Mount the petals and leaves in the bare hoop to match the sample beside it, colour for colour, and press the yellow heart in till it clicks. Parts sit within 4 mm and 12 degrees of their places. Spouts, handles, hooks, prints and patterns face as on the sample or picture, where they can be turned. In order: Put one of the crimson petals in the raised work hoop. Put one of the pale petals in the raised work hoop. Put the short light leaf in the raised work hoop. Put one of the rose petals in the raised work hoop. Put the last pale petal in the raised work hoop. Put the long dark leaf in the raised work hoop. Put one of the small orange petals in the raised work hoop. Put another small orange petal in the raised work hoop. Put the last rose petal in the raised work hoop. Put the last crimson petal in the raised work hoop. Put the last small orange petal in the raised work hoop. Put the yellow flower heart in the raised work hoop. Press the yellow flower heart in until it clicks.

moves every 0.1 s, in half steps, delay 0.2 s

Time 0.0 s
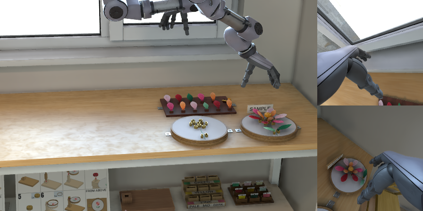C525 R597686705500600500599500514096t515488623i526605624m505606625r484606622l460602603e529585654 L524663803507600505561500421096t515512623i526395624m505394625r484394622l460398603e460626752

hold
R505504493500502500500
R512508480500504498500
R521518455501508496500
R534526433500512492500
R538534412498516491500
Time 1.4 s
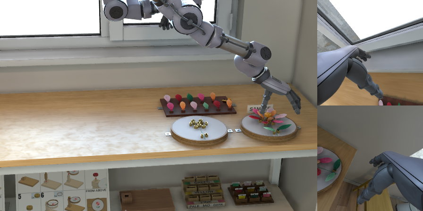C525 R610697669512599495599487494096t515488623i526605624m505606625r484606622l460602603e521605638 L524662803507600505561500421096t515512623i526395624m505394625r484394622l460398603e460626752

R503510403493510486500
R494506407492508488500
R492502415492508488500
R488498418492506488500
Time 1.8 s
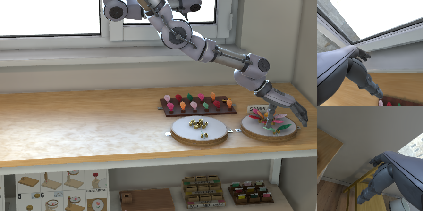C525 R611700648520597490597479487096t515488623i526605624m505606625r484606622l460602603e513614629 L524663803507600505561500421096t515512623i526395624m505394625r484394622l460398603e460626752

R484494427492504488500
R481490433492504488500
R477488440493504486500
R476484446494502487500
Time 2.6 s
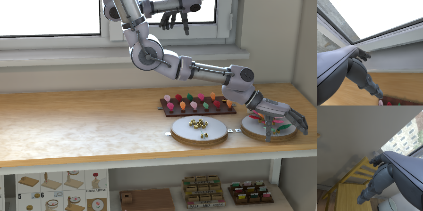C525 R604695621535591479591461486096t515488623i526605624m505606625r484606622l460602603e493626614 L524663803507600505561500421096t515512623i526395624m505394625r484394622l460398603e460626752

R463470482498498487500
R462468488498498487500
R460466494498498489500
R458464498500496490500
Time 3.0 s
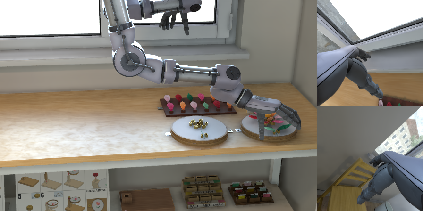C525 R596689617543587478588454487096t515488623i526605624m505606625r484606622l460602603e480630609 L524663803507600505561500421096t515512623i526395624m505394625r484394622l460398603e460626752

R457462502500496490500
R454460505500496488500
R453458509502498488500
R451454511504498491500
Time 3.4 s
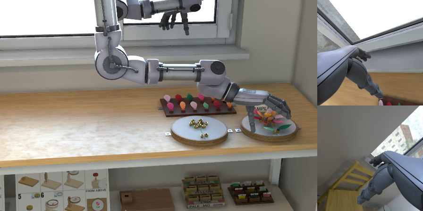C525 R588681617550584478584447490096t515488623i526605624m505606625r484606622l460602603e468631606 L524663803507600505561500421096t515512623i526395624m505394625r484394622l460398603e460626752

R451452513504498491500
R448448514504496491500
R448446514504496489500
R448444514504498489500
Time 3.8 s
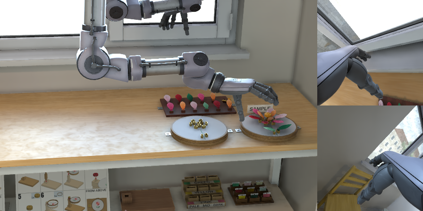C525 R578672619556580481580441490096t515488623i526605624m505606625r484606622l460602603e455631605 L524663803507600505561500421096t515512623i526395624m505394625r484394622l460398603e460626752

R448442514506500489500
R448438514506500491500
R449436510506498491500
R449436508506500489500
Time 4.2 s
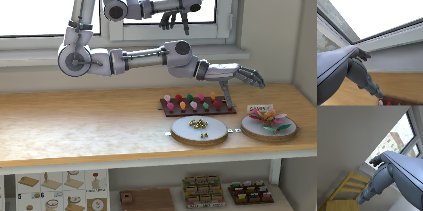C525 R567659622563577485576436488096t515488623i526605624m505606625r484606622l460602603e442629605 L524663803507600505561500421096t515512623i526395624m505394625r484394622l460398603e460626752

R452438507506500491500
R456442506506500491500
R469456502
R481472502503500496500
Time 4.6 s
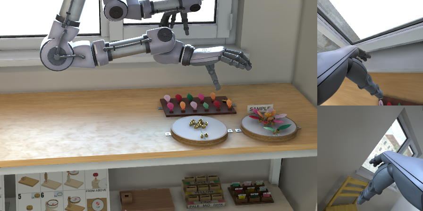C525 R557646624567573488572432486096t515488623i526605624m505606625r484606622l460602603e430625606 L524663803507600505561500421096t515512623i526395624m505394625r484394622l460398603e460626752

R492486500
R498494500500500498500
hold
hold
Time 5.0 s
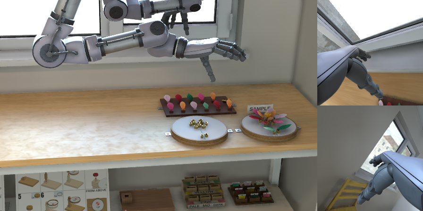C525 R554641624569572490570430485096t515488623i526605624m505606625r484606622l460602603e425622605 L524663803507600505561500421096t515512623i526395624m505394625r484394622l460398603e460626752

B500499500
B498493498
B496481494
B492468490
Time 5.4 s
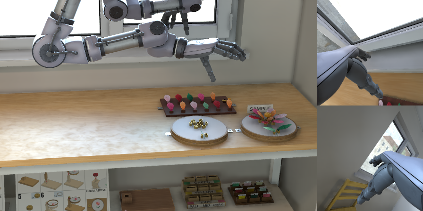C525 R554641624569571489570430485096t515488623i526605624m505606625r484606622l460602603e425622605 L524662803507600505561500421096t515512623i526395624m505394625r484394622l460398603e460626752

R501500496 B490455487
B487447485
B485439482
B484436481
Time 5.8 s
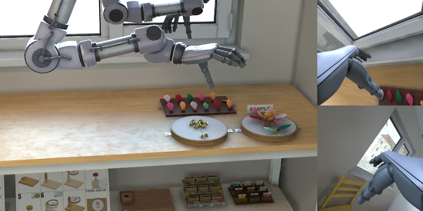C525 R551641607569571487569430483096t515488623i526605624m505606625r484606622l460602603e422622595 L527662786507600505559500419096t515512623i526395624m505394625r484394622l460398603e461626740

B484433480
B485436481
B486441483
B488449485
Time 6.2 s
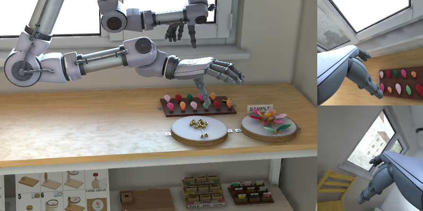C525 R545641574568571484568430479096t515488623i526605624m505606625r484606622l460602603e416622570 L530663754507600505554500416096t515512623i526395624m505394625r484394622l460398603e462626713

B490458488
B493470491
B496483495
hold
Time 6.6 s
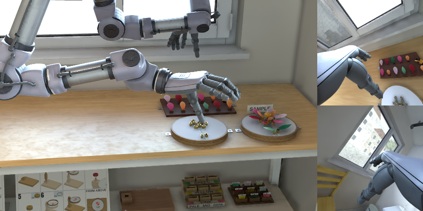C525 R539641549567571481567430477096t515488623i526605624m505606625r484606622l460602603e409622548 L531663730507600504551500414096t515512623i526395624m505394625r484394622l460398603e462626690

hold
hold
hold
hold
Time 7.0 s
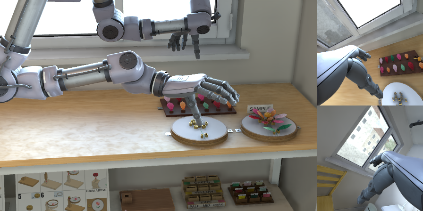C525 R538641546567571481567430476096t515488623i526605624m505606625r484606622l460602603e407622544 L532662727508600505550500414096t515512623i526395624m505394625r484394622l460398603e462626685

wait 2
R500506500e500506500 L500506500e500506500
R500518500e500518500 L500518500e500518500
R500532500e500534500 L500532500e500534500
R500544500e500542500 L500544500e500544500
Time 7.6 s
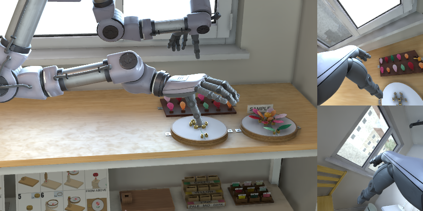C525 R538641546567571480567430476096t515488623i526605624m505606625r484606622l460602603e407623544 L532663727508600504550500414096t515512623i526395624m505394625r484394622l460398603e462627685

R500554500e499546504 L500554500e498546498
R500554500e499544504 L500554500e498546498
R500548500e500544502 L500548500e500544498
R500544500e500544500 L500544500e500544500
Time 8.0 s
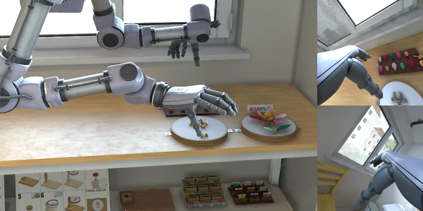C525 R538650546567571480567430476096t515488623i526605624m505606625r484606622l460602603e407630545 L532672727508600504550500414096t515512623i526395624m505394625r484394622l460398603e462634685

R500542500e500544500 L500542500e500544500
R500546500e500544500 L500546500e500544500
R500544500e500542500 L500544500e500544500
R500542500e500544500 L500542500e500544500
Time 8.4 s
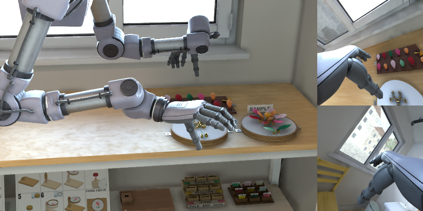C525 R538660546567571480567430476096t515488623i526605624m505606625r484606622l460602603e407639545 L532681727508600504550500414096t515512623i526395624m505394625r484394622l460398603e461643685

R500542500e500544500 L500542500e500544500
R500544500e500544500 L500542500e500544500
R500542500e500544498 L500542500e500544500
R500534500e501544496 L500536500e500544502
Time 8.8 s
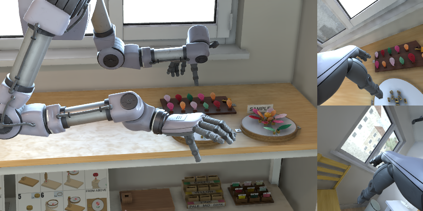C525 R538668546567571480567430476096t515488623i526605624m505606625r484606622l460602603e407648545 L532690727508600504550500414096t515512623i526395624m505394625r484394622l460398603e461652685

R500522500e501536496 L500524500e502536502
R500508500
hold
hold
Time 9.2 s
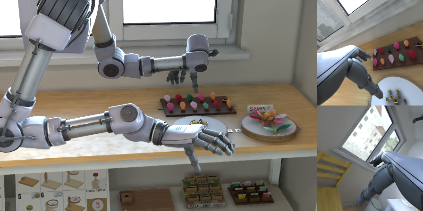C525 R538676546567571480567430476096t515488623i526605624m505606625r484606622l460602603e407657545 L531698727507600504550500414096t515512623i526395624m505394625r484394622l460398603e462661685

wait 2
R500502500
Lr500504501
Lr502523499l503512505
Lr505557480l509543503
